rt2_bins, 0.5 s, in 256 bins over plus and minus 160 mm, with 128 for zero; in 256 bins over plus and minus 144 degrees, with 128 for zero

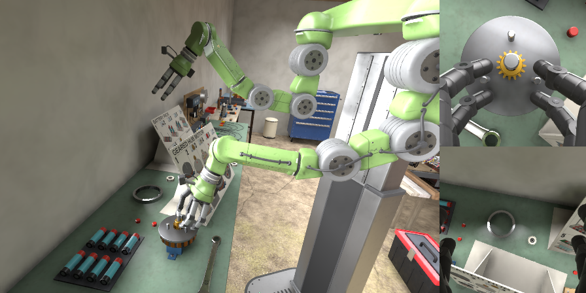R 603 -340 432, 55 -15 -82, -26 -97 0, 126, tips 18 -74 147, 18 74 147, -18 74 147, -18 -74 147. L 572 -8 89, 45 1 -89, 4 -100 1, 40, tips 19 28 146, 18 -28 147, -18 -29 146, -18 28 146. Base. Camera 690 565 564, -32 -87 -36, -94 32 8

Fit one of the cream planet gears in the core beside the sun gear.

0 111 90 89 128 128 125 49 128 140 127 128 114 128 128 114 128 128 142 128 132 129 165 128 128 128 175 128 128 128 128 128 128 128 131 128 128 128 128 128 128 128
